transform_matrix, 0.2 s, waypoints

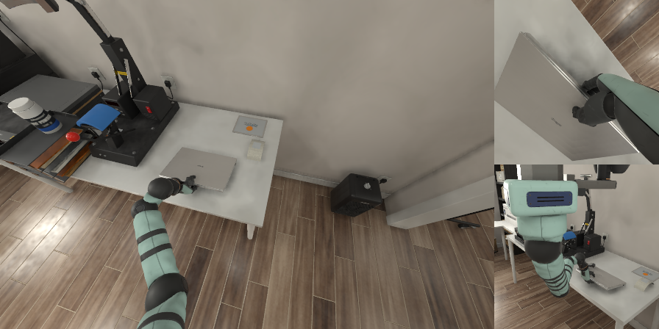R 469 438 74, 86 36 -37, -32 -18 -93, 17, tips 16 55 119, 24 88 125, 5 86 126, -14 85 122, -36 86 109. Base. Head 29 57. Camera 261 33 766, 47 26 -84, 48 -88 0
matrix: 0.400 -0.325 0.857 0.469 -0.916 -0.179 0.359 0.438 0.037 -0.929 -0.369 0.074; gripper: 0.017; thumb: 0.016 0.055 0.119; index: 0.024 0.088 0.125; middle: 0.005 0.086 0.126; ring: -0.014 0.085 0.122; little: -0.036 0.086 0.109
base: 0.000 0.000 0.000
head: 0.502 1.001

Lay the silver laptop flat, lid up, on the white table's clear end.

matrix: 0.400 -0.354 0.845 0.473 -0.916 -0.177 0.360 0.440 0.022 -0.918 -0.395 0.073; thumb: 0.016 0.055 0.118; ring: -0.014 0.086 0.121
